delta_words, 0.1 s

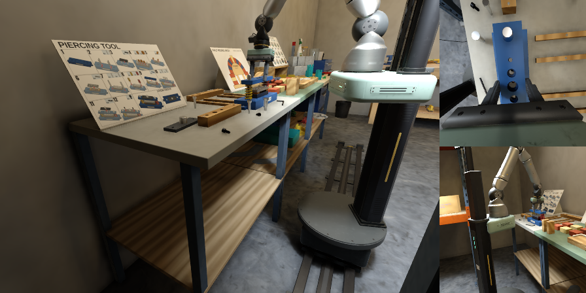R 171 87 1020, -9 98 -15, -85 0 53, 52. Base. Camera 1020, -1 38 93, 100 3 0

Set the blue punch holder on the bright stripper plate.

R up 1 tipaway 0 close 10
